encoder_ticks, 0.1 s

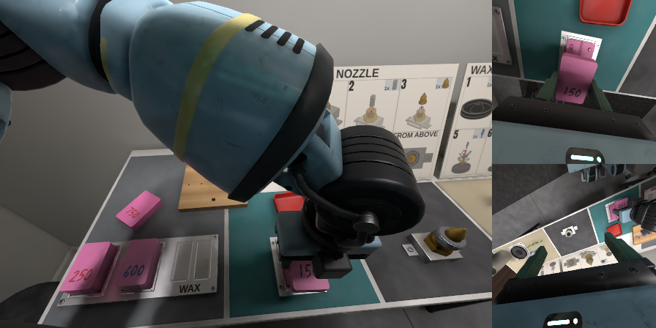R joints 30 129 49 105 -35 113 -134, 297 -314 399, 0 0 -100, 0 100 0, 110. L joints 153 -3 -106 110 -64 65 109, 326 -79 81, 1 0 -100, 12 -99 0, 54. Torso joints 358. Base. Head 6 45. Camera 212 8 410, 71 7 -71, 10 -100 0
2388,3515,2603,3244,1654,3336,521,110,3784,2014,847,3297,1322,2791,3294,54,358,0,0,2048,2112,2559

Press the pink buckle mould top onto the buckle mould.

2388,3515,2604,3243,1654,3336,521,110,3781,1997,838,3294,1316,2775,3336,50,358,0,0,2048,2111,2558
